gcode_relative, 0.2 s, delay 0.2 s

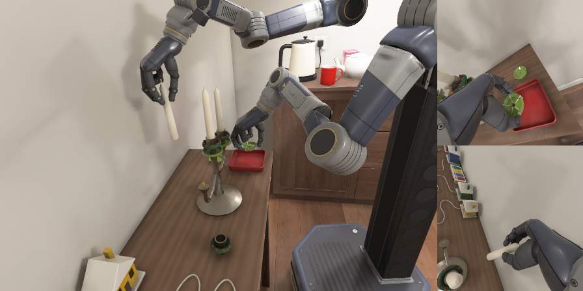R 630 121 1104, 0 0 -100, 89 46 0, 11, tips 15 32 125, 24 58 125, 6 58 126, -10 41 61, -21 40 55. L 422 -42 865, -1 1 -100, -100 3 1, 49, tips 15 -14 124, 24 -77 125, 6 -79 125, -10 -43 56, -22 -41 51. Base. Camera 465 731 1288, 7 -88 -48, -99 -2 -11

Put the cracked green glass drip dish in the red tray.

T1 G91 G1 X0.0 Y0.0 Z0.0 A0.0 B0.0 C0.0 S0.0
T2 G91 G1 X1.0 Y-2.1 Z-6.3 A0.0 B0.0 C0.0 S34.5
